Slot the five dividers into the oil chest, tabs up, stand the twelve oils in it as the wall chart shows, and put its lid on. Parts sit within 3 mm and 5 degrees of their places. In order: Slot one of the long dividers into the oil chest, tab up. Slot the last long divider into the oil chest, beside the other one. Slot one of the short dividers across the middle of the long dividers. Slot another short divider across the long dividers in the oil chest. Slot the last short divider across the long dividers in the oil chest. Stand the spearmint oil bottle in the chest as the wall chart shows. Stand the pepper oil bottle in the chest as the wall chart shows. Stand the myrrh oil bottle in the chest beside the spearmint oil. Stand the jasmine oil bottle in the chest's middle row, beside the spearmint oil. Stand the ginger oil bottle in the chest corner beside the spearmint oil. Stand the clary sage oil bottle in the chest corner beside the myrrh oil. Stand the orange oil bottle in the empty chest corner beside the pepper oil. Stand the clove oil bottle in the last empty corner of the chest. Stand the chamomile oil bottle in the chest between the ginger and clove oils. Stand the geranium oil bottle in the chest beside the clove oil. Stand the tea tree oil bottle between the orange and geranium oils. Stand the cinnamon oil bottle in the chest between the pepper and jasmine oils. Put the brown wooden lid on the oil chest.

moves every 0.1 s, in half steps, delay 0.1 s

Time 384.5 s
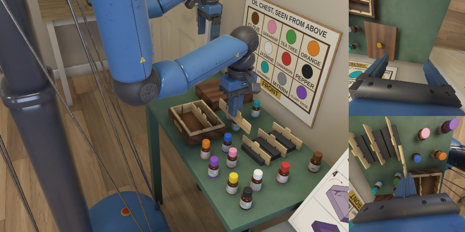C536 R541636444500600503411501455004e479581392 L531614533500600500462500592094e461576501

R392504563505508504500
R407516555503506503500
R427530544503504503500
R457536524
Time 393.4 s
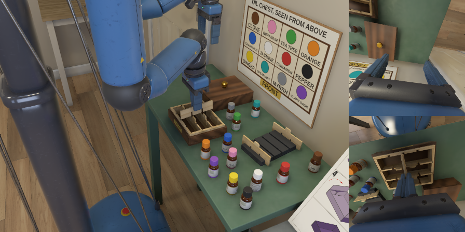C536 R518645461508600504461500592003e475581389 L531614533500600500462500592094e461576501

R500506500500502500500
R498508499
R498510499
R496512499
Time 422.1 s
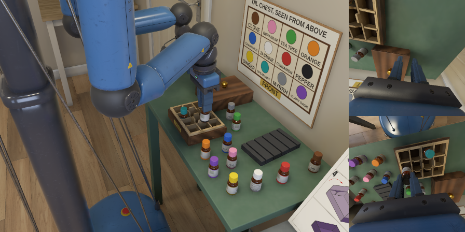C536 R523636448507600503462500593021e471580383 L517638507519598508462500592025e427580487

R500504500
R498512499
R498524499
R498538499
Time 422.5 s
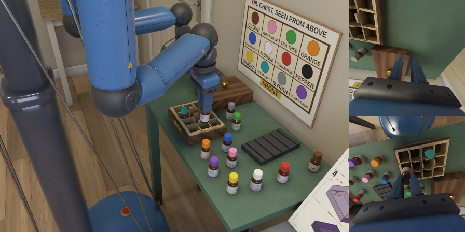C536 R523637449507600503462500593021e471580383 L517638507519598508462500592025e427580487

R500544500
R500542500
R500532500
R500520500
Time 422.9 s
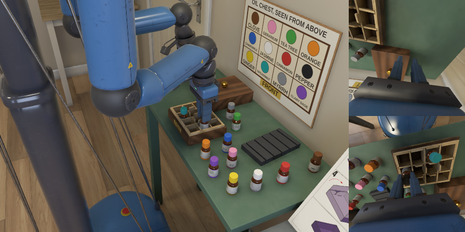C536 R523647448506600503462500593021e471580383 L517638507519598508462500592025e427580487

R500510500500500500510
R500502500500500500505
hold
hold
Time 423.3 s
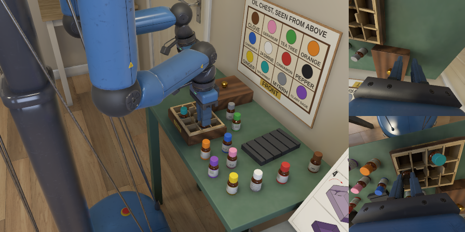C536 R523649448507600503462500593021e471580383 L517638507519598508462500592025e427580487

hold
hold
R498490499 L507500492500500500517
R498472499 L519500479
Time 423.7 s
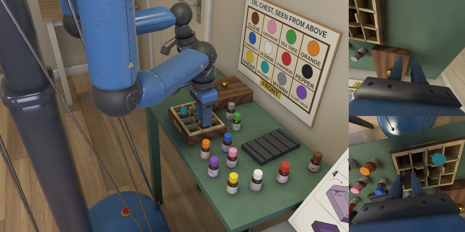C536 R523649448507600503462500593026e471580383 L517638507519598508462500592025e427580488

R506462487501500498517 L538502457
R520460464 L561506431
R537470434501500496500 L577508413
R553488410502500494500 L585506407
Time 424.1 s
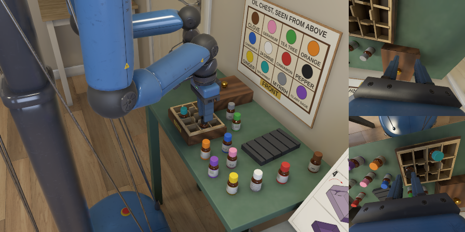C536 R524642445507600503462500593026e469580381 L525639498519598509461499592042e434581489

R561500393502500492500 L583506409
R562504389503500490500 L574506416498502499500
R562504389503500490500 L558504434
R562504389500500492500 L538502457
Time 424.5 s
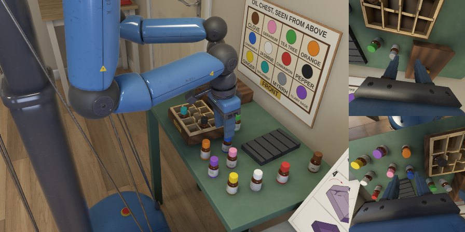C536 R537640423512599506462499592043e460579380 L543641478519598509462499592042e453579486

R558504394500502492500 L522502477
R554502406500502492500
R543502423500500494500
R529502448499500496500
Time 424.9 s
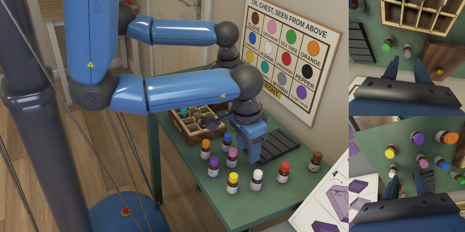C536 R551641398518598509462499593043e461580389 L549641472519598508462500593042e459577484

R517502472
R507500490
hold
hold
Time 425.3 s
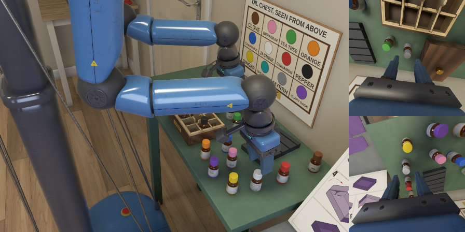C536 R554641393519598508462499593043e463580389 L549641472519598508462500593042e459577484

hold
hold
L498510499
L498524499
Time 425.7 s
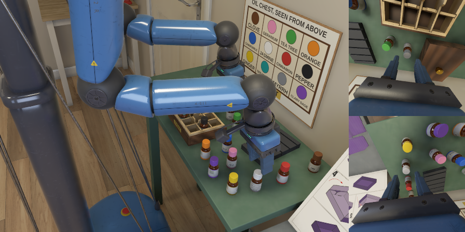C536 R554641393519598508462500593043e463580389 L548642472519598508462500593042e459577484

L500532500
L500534500
L500530500
L500520500500500500460
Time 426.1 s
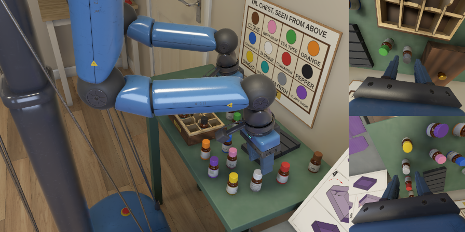C536 R554641393519598508462500593043e463580389 L548648472519598508462500593042e460577484

L500508500500500500460
L500502500501500498460
L498500499500500500462
hold
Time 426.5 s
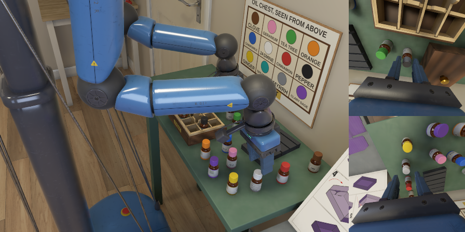C536 R554641393519598508462500593043e463580389 L548651472520598508462500593021e460577483

hold
L500498500
L500486500
L500468500
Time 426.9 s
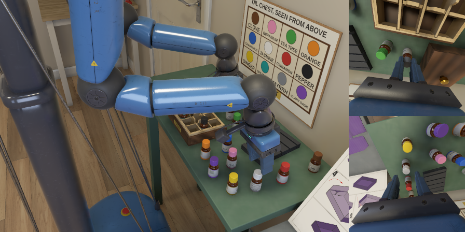C536 R554641393519598508462500593043e463580389 L548650472519598508462500593020e461577483

L498438499
L495414496
L476412488
L453422477500500500500
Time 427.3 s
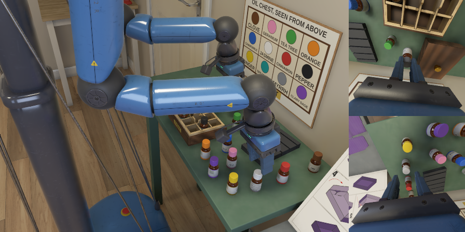C536 R554641393519598508462500593043e463580389 L547635471520598508462500593020e458577484

L424454462
L402484451
L391498447
L393504448
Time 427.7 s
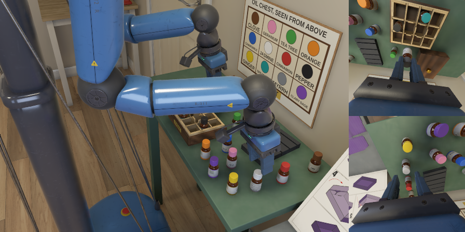C536 R554641393519598508462500593043e463580389 L529627463520598508462500593020e446580485

L409518457
L430534468
L462538482
L487532494
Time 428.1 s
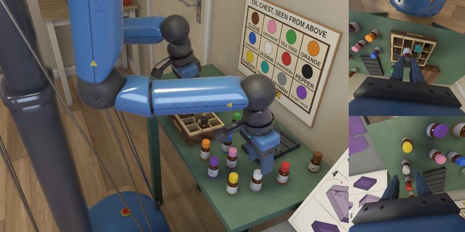C536 R554641393519598508462500593043e463580389 L511632454520598508462500593020e432581490

L499518497
hold
hold
hold
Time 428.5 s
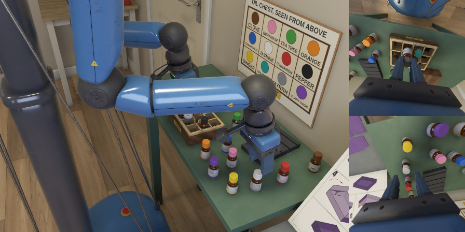C536 R554641393519598508462500593043e463580389 L511635454519598508462500593020e431581491

R498508499 L500506500
R498518499 L501518498
R498524499 L501532498
R500524500 L500542500
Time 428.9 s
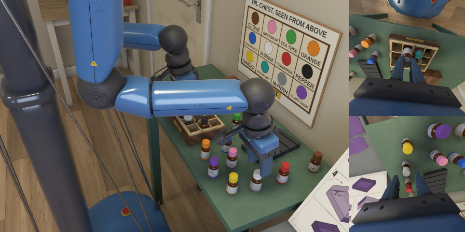C536 R554644393519598508462500593043e463580389 L511638453519598508462500593020e431581491

R500524500 L500542500
R500524500 L500538500
R498520499 L500526500
R500512500500500500460 L498514499500498500510
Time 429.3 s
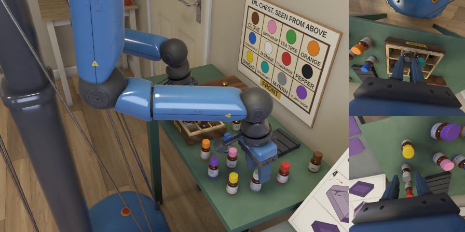C536 R554650393519598508462500593043e463580389 L511648453519598508462500593020e432581490

R500506500500498500460 L500506500500498500505
R500502500500498500460
hold
R500498500500500500466
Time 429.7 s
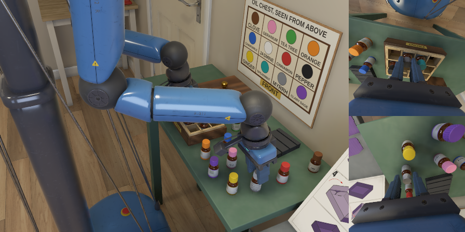C536 R554651392519598508462500592021e464580389 L511648453519598508461500592030e432581490

hold
R500498500 L498496499
R500486500 L498482499
R500466500 L499466504
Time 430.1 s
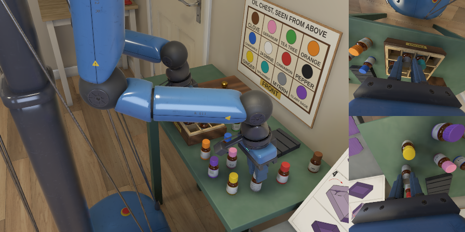C536 R554650393519598508462500592020e464580389 L511648453519598508461500592025e432581490

R499438502 L500454525
R496414507 L502454555
R486410525 L502472589
R474424549 L502490614
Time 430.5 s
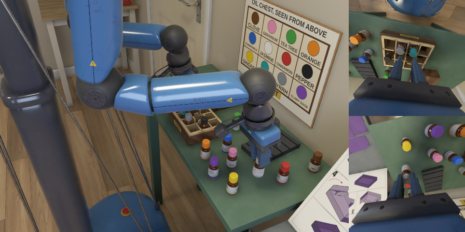C536 R553635394520598508462500592020e462580389 L511638462519598508462500592025e429581492

R459454577 L503498625
R451484598 L503500625
R446498607 L503502625
R445500609502500501500 L504500623
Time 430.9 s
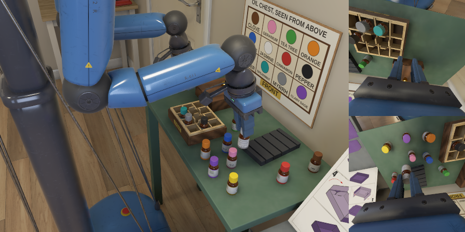C536 R544627412520598507462501592020e457579384 L512638489519598507462501592025e421580490

R443502608 L504500614
R443502608 L505500600
R443502610 L504500575
R443502610 L503500545
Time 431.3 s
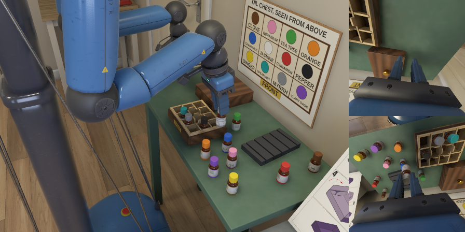C536 R532627435520598507462501592020e461579377 L513638512519598507462501592025e424580486

R445502611 L500502521
R446504607 L500500506
R451518591
R462532568
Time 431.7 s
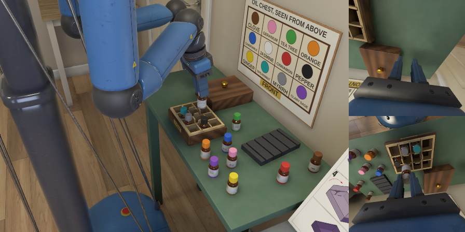C536 R520628459520598508462501592020e472580382 L513638517519598508461500592025e426580486

R479536540
R493530515
R499518502
hold
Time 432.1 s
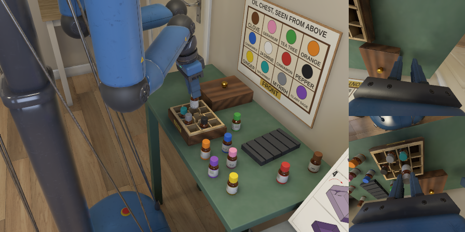C536 R516635466519598508462500592020e475581387 L513638517519598508461500592025e426580486

hold
hold
R498508499
R498518499
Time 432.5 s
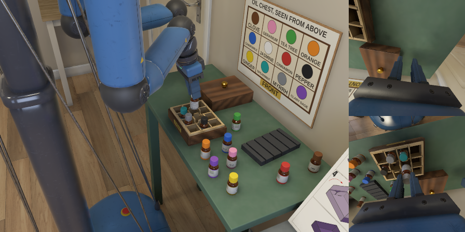C536 R516635466519598508462500592020e475581387 L513638516519598508461500592025e426580486

R500532500
R500542500
R500544500
R500538500
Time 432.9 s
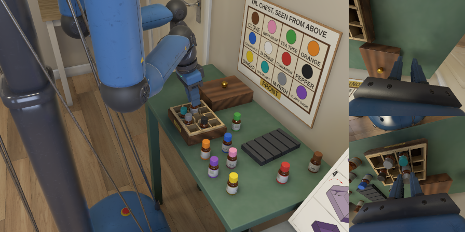C536 R516643466519598508462500592020e475581387 L513638516519598508461500592025e426580486

R500526500
R498514499500502500510
R498506499500502500505
R500502500
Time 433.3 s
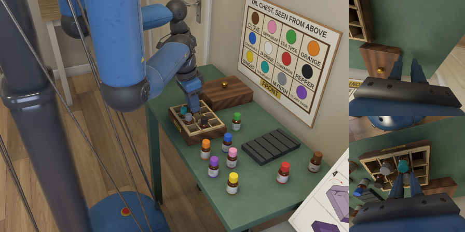C536 R516648466519598508463500593020e475581388 L513638517519598508461500592025e426580486

hold
R500496500
R500480500
R502466494500500500517
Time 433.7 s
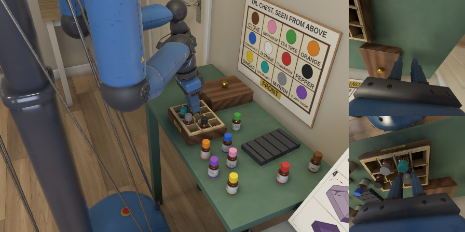C536 R516648466519598508463500593025e475581388 L513638517519598508461500592025e426580486

R507462471
R516466442499500502500
R525480412499500504500
R531496388496500505500
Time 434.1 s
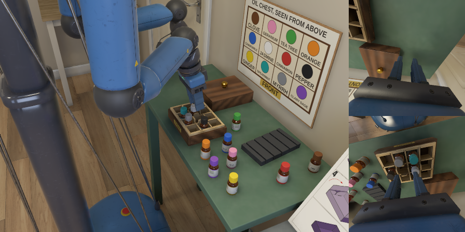C536 R519640457518598508462500593042e472580383 L513638517519598508461500592025e426580486

R532502378496500507500
R534504379496500507500
R534506379496500505500
R534506379496500505500
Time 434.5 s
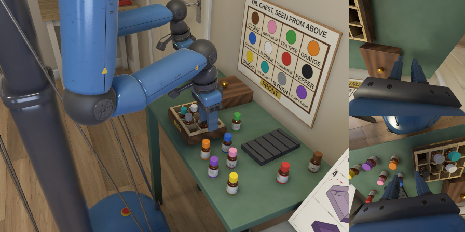C536 R526640430513599506462499593042e460578374 L513638516519598508461500592025e426580486

R534504379496500505500
R534504379494500505500
R531504386494500505500
R529504400
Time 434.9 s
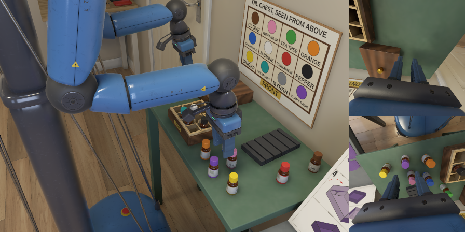C536 R533641404508600505462499593042e450577382 L513638517519598508461500592025e426580486

R520504429497500503500
R512502455
R507500479
R502500494
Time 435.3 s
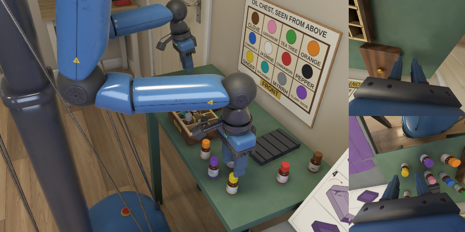C536 R537642390506600504462499593042e453578389 L513638516519598508461500592025e426580486

hold
hold
R501512498
R503524497
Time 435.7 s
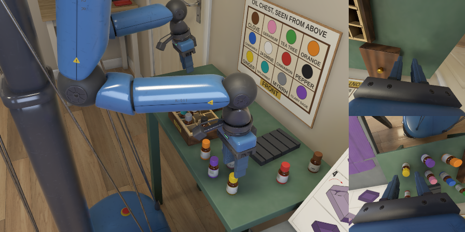C536 R537643390506600503462500593042e453578390 L513638517519598508461500592025e426580486

R503534499
R500536500
R500528500
R500518500498500499460
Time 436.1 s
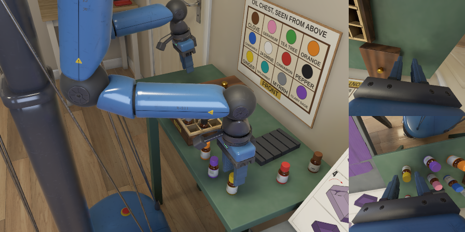C536 R537650390506600503462500593042e454578390 L513638516519598508461500592025e426580486

R500510500498500499460
R500502500501500498460
hold
R500500500500500500462
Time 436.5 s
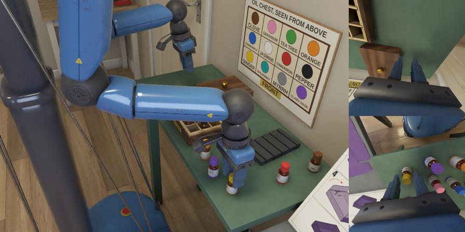C536 R537651390507600503462500593031e454578389 L513638516519598508461500592025e426580486

hold
R500498500
R500486500
R500466500
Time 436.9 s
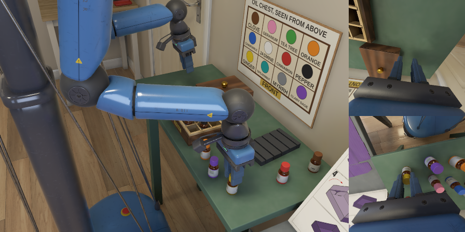C536 R537651390507600503462500593021e454578389 L513638516519598508461500592025e426580486

R499434502
R496408507
R486410531
R476428557
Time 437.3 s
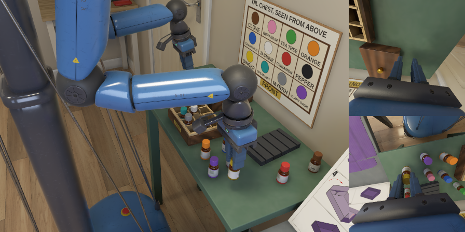C536 R537635391507600502462501593021e453578389 L513638516519598508461500592025e426580486

R464458587
R454486607
R451500617
R450502619
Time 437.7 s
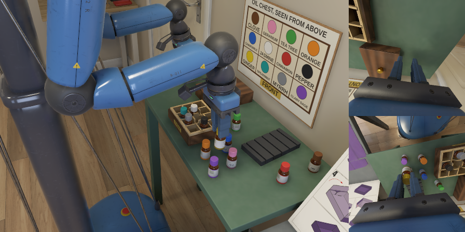C536 R527627415507600501462502593021e452577377 L513638517519598508461500592025e426580486

R450500619
R450500619
R450502621
R450500621
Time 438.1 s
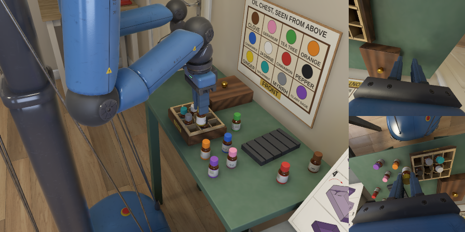C536 R517628437508600502462501593021e462578374 L513638516519598508461500592025e426580486

R450500619
R451502617
R456516601
R465530579
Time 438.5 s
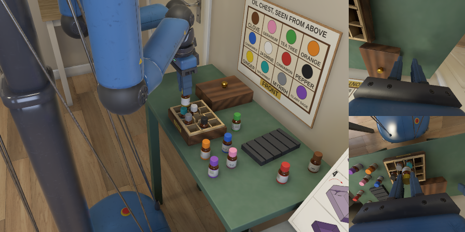C536 R506629465507600502462501593021e475581389 L513638517519598508461500592025e426580486

R479536546
R493532517
R499518502
R500506500
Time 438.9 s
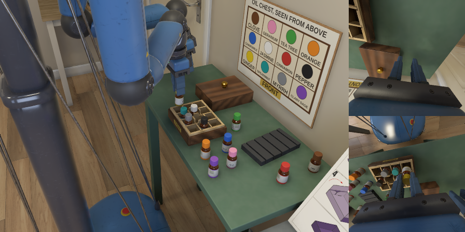C536 R503636471507600502462500593021e477581393 L513638517519598508461500592025e426580486

hold
hold
hold
hold
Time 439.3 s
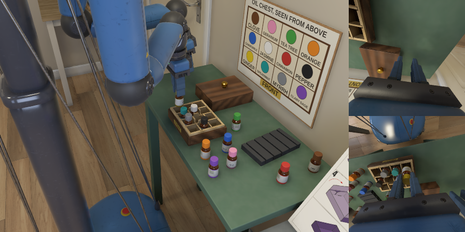C536 R503636471507600503462500593021e477581393 L513638517519598508461500592025e426580486

R500506500
R500518500
R500532500
R500542500
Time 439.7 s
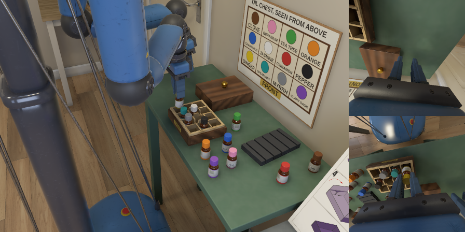C536 R503639471507600502462500593021e477581393 L513638516519598508461500592025e426580486

R500542500
R500538500
R500526500
R500514500500500500510
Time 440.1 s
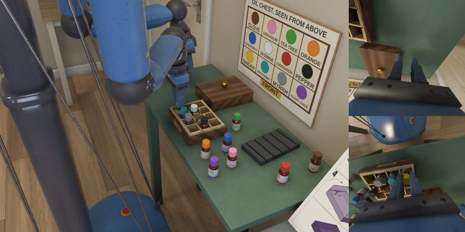C536 R503648471507600502462501593021e477581393 L513638517519598508461500592025e426580486

R500506500500500500505
hold
hold
hold
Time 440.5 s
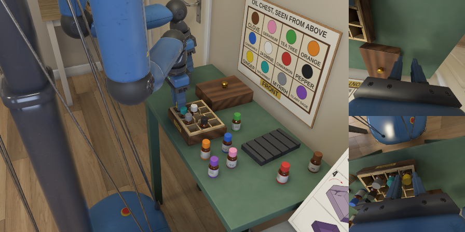C536 R503649471507600502462500593026e477581394 L513638516519598508461500592025e426580486

hold
R498496499500500500517
R498478499
R502462494
R512458468503500499500
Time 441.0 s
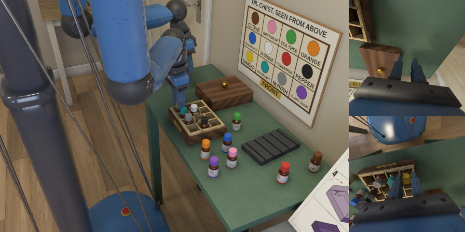C536 R503646471507600502462500592034e477581393 L513638517519598508461500592025e426580486

R522466436503500497500
R532482403502500494500
R541496381502500492500
R546504374502502492500
